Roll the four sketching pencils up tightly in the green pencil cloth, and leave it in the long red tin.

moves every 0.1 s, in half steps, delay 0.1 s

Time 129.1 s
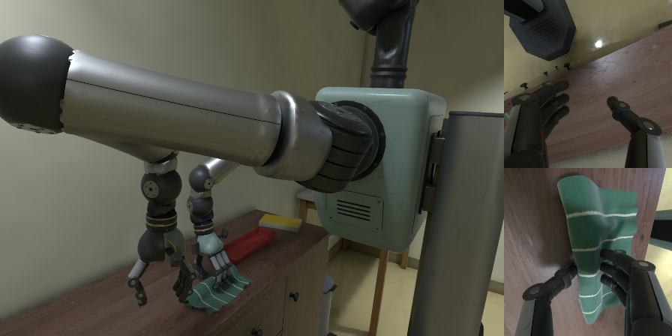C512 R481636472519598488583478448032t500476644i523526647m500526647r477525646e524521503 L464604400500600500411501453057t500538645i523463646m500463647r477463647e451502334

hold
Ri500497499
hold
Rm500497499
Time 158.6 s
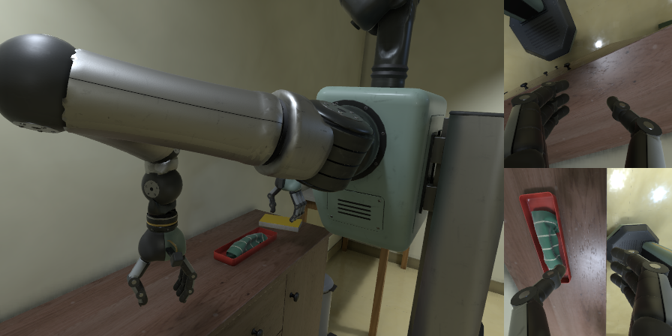C512 R538597521494600504582507444069t500456645i523543647m500543647r477543647e605503546 L464604400500600500411500453057t500538645i523463646m500463647r477463647e451502334

hold
hold
hold
hold
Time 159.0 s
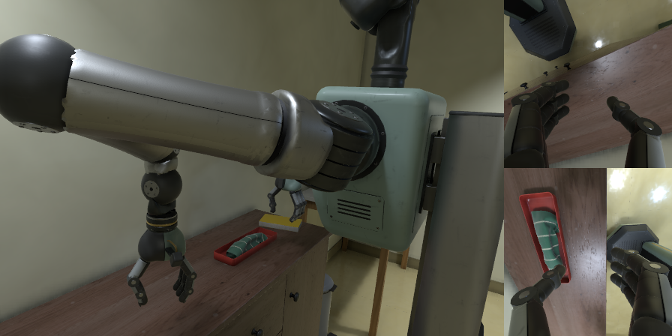C512 R537597521494600504582507444069t500456645i523543647m500543647r477543647e605503546 L464604400500600500411500453057t500538645i523463646m500463647r477463647e451502334

hold
hold
hold
hold
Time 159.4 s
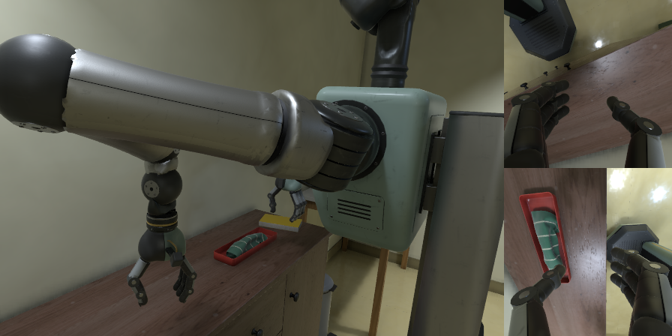C512 R537597521494600504582507444069t500456645i523543647m500543647r477543647e605503546 L464604400500600500411500453057t500538645i523463646m500463647r477463647e451502334

hold
hold
hold
hold
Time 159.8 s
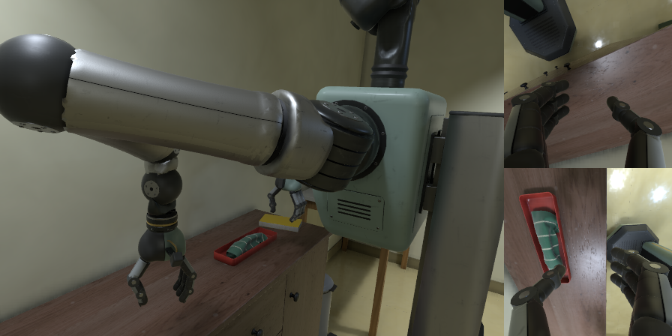C512 R537597521494600504582507444069t500456645i523543647m500543647r477543647e605503546 L464604400500600500411500453057t500538645i523463646m500463647r477463647e451502334

done
